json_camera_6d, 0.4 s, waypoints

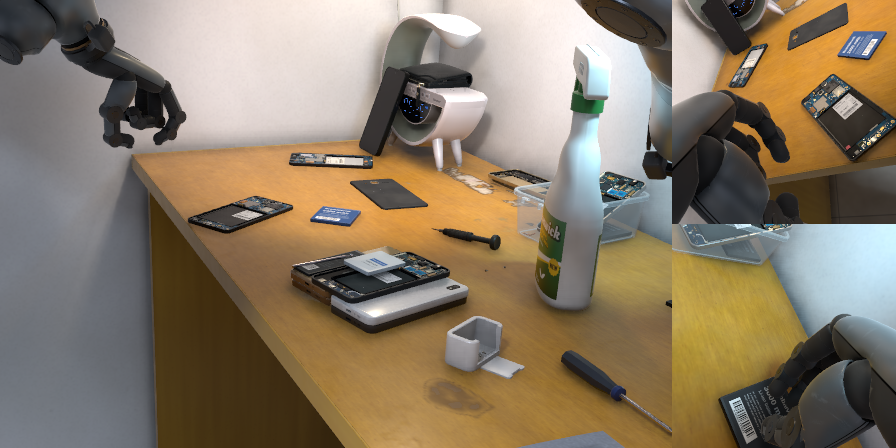R 408 65 929, -1 94 35, 41 -32 86, 15, tips 17 31 124, 25 63 125, 6 63 125, -13 40 66. L -252 -102 1118, -4 94 33, -66 22 -72, 14, tips 17 -25 108, 26 -68 109, 6 -44 75, -13 -41 67. Base. Camera 377, 4 -95 -32
{"right": {"position": [0.408, 0.065, 0.929], "rotation": [-0.912, -0.148, 0.383, 0.411, -0.315, 0.856], "gripper": 0.015, "thumb": [0.017, 0.031, 0.124], "index": [0.025, 0.063, 0.125], "middle": [0.006, 0.063, 0.125], "ring": [-0.013, 0.040, 0.066]}, "left": {"position": [-0.252, -0.102, 1.118], "rotation": [0.749, 0.245, -0.615, -0.661, 0.221, -0.717], "gripper": 0.014, "thumb": [0.017, -0.025, 0.108], "index": [0.026, -0.068, 0.109], "middle": [0.006, -0.044, 0.075], "ring": [-0.013, -0.041, 0.067]}, "base": [0.000, 0.000, 0.000]}

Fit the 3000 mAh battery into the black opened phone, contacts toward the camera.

{"right": {"position": [0.409, 0.068, 0.931], "rotation": [-0.911, -0.147, 0.384, 0.411, -0.318, 0.854], "gripper": 0.016, "thumb": [0.017, 0.031, 0.124], "index": [0.025, 0.063, 0.125], "middle": [0.006, 0.063, 0.125], "ring": [-0.013, 0.040, 0.066]}, "left": {"position": [-0.252, -0.102, 1.117], "rotation": [0.749, 0.245, -0.615, -0.661, 0.222, -0.717], "gripper": 0.014, "thumb": [0.017, -0.025, 0.107], "index": [0.026, -0.068, 0.109], "middle": [0.006, -0.044, 0.075], "ring": [-0.013, -0.040, 0.066]}, "base": [0.000, 0.000, 0.000]}
